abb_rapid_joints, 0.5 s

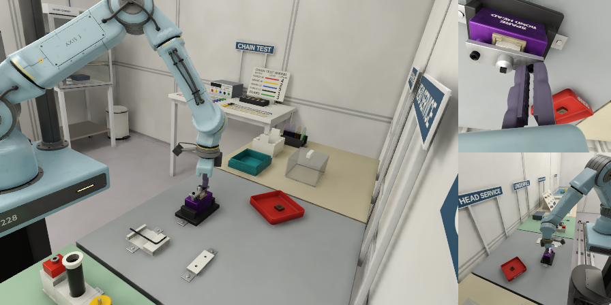R joints -60 48 -23 104 21 39 -22, 429 357 93, 1 0 -100, -49 87 0, 6. Torso joints 576. Camera 824 -240 498, -44 81 -39, 85 51 10
MoveAbsJ [-60.4,47.7,-23.3,104.4,21.2,39.2,-21.9], vmax, fine, tool0;
g_MoveTo 6.0;
Set_torso [576.0];

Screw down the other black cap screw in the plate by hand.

MoveAbsJ [-71.7,53.9,-41.4,103.5,37.7,50.3,23.7], vmax, fine, tool0;
g_MoveTo 0.2;
